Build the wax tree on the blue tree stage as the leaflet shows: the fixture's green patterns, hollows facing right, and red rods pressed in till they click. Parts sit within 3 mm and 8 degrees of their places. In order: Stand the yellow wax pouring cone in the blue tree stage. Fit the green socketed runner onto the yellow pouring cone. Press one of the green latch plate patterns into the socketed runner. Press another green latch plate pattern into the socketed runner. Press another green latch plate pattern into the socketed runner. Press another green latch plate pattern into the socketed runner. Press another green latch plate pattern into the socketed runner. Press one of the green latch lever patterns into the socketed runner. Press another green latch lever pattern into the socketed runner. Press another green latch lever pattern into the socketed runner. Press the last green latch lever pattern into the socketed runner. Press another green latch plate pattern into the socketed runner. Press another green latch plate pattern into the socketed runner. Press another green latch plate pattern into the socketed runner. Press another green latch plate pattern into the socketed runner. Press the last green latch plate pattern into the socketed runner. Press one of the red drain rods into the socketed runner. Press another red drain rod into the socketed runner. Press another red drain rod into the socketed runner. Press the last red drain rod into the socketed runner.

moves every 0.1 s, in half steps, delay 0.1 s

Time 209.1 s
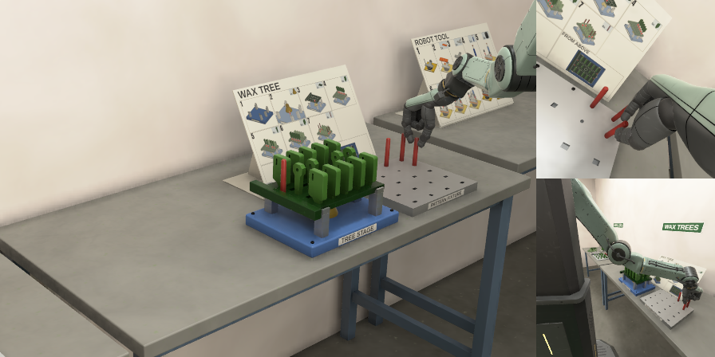C523 R607699804497600504435495576004t520540649i522574650m508552589r487549580e640620700

Rt500504500i500497500
Rt500504500i500496500
Rt500501500i499500500
Rt500504499i500497499m500500499r500500499
Rt501508497i501493497m500499496r500500496
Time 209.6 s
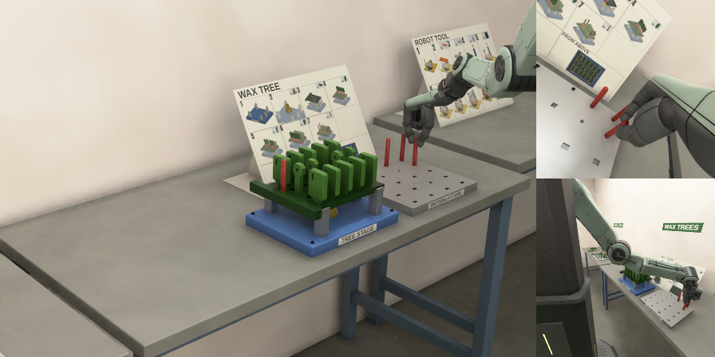C523 R607699804497600504435495576000t519543649i521572650m508552590r487549580e640620700

Rt501509497i502491497
Rm500500496r500500496
R500488500t501509497i501491498m500500496r500500497
R500468500m500500496r500500497
